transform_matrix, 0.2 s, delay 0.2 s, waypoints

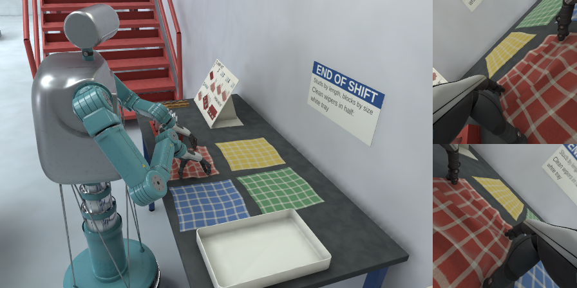R 404 -106 13, 2 0 -100, 100 2 2, 96, tips 16 -9 122, 21 104 125, 4 107 125. L 408 111 15, -2 0 -100, -100 -2 2, 96, tips 16 9 123, 22 -106 124, 4 -106 125. Base. Camera 105 -1269 834, 28 83 -49, 95 -31 2
right matrix: -0.018 1.000 0.023 0.404 1.000 0.019 0.000 -0.106 -0.001 0.023 -1.000 0.013; gripper: 0.096; thumb: 0.016 -0.009 0.122; index: 0.021 0.104 0.125; middle: 0.004 0.107 0.125
left matrix: 0.019 -1.000 -0.016 0.408 -1.000 -0.019 0.001 0.111 -0.002 0.016 -1.000 0.015; gripper: 0.096; thumb: 0.016 0.009 0.123; index: 0.022 -0.106 0.124; middle: 0.004 -0.106 0.125
base: 0.000 0.000 0.000

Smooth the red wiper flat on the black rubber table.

right matrix: -0.021 1.000 0.013 0.405 1.000 0.021 0.001 -0.107 0.000 0.013 -1.000 0.009; thumb: 0.016 -0.007 0.123; index: 0.021 0.106 0.124; middle: 0.005 0.111 0.124
left matrix: 0.020 -0.999 -0.038 0.418 -1.000 -0.020 0.002 0.111 -0.003 0.038 -0.999 0.012; gripper: 0.095; thumb: 0.015 0.011 0.123; middle: 0.004 -0.103 0.126
